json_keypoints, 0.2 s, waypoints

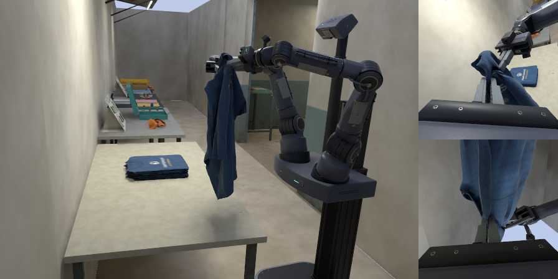R 542 -49 632, 26 96 -8, -97 26 -2, 3. L 529 36 660, 53 -82 -22, -74 -32 -59, 8. Base. Camera 1054 1293 706, -32 -91 -26, -95 32 4
{"right": {"points": [510.9, -164.4, 642.2, 552.8, -51.8, 632.6, 531.0, -46.0, 632.2]}, "left": {"points": [464.8, 133.9, 686.6, 518.5, 31.5, 651.6, 539.1, 40.5, 668.0]}, "base": [0.0, 0.0, 0.000]}

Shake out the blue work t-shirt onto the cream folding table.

{"right": {"points": [501.5, -169.0, 667.7, 539.2, -56.5, 646.9, 519.7, -51.9, 646.2]}, "left": {"points": [455.0, 132.4, 684.5, 508.6, 32.1, 644.2, 527.5, 39.5, 658.7]}}
